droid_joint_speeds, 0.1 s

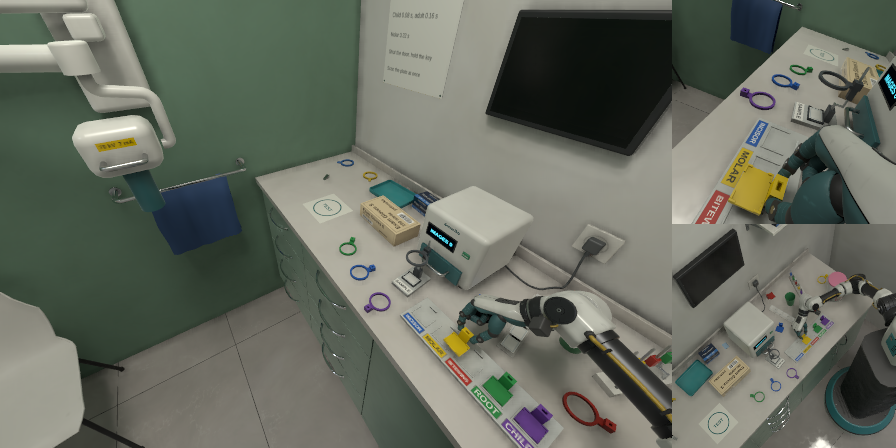R joints -5 56 108 85 -61 -14, 388 -334 64, -14 33 -93, 88 48 4, 9, tips 16 31 125, 16 65 126, 6 45 62, -10 43 56, -22 42 51. Torso joints 456. Base. Camera 64 -13 669, 78 -2 -63, -3 -100 -1

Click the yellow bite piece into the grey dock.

[-0.02, 0.03, 0.01, 0.02, 0.03, 0.00, 1.00, 0.000, 0.000, 0.000, 0.000, 0.000, 0.000, 0.000, 0.000, 0.000, 0.000, 0.000, 0.000, 0.000, 0.000, 0.000, 0.000, 0.005, 0.002, 0.00]
